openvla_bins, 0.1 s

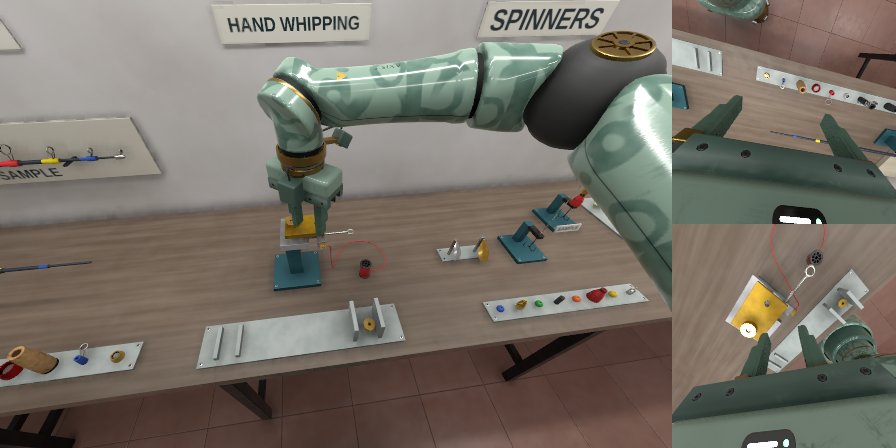R -49 -1 456, 0 71 71, 86 36 -36, 39. L -465 76 265, 0 71 71, -99 10 -10, 110. Base. Head -8 45. Camera 524, 0 -71 -71

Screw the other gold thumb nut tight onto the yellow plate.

134 131 124 128 101 102 91 128 128 128 128 128 128 255 128 128 128 128 128
